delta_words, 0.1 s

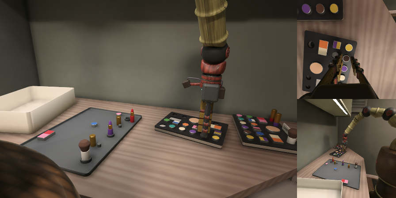R 213 302 581, 0 100 0, -25 0 -97, 29. Base. Camera 350, 1 31 95, 100 -2 0

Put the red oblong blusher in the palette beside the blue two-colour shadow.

R left 21 up 22 open 37 B500500500
